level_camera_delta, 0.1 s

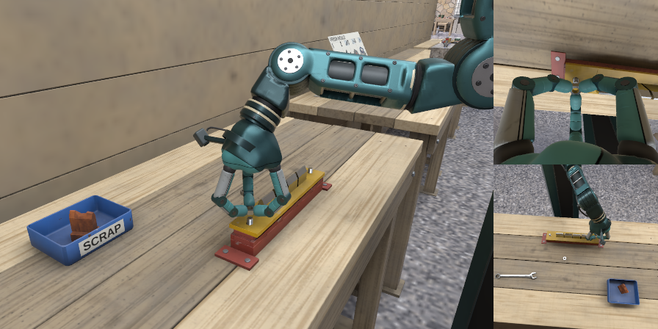R 8 321 537, -1 100 0, 82 1 57, 13, tips 0 -15 135, 13 7 136, -13 7 136. Base. Camera 389, 0 40 92, 100 -1 0

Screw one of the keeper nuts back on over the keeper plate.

R500507500500500499487t500504498i495496496m505496497 B500500500
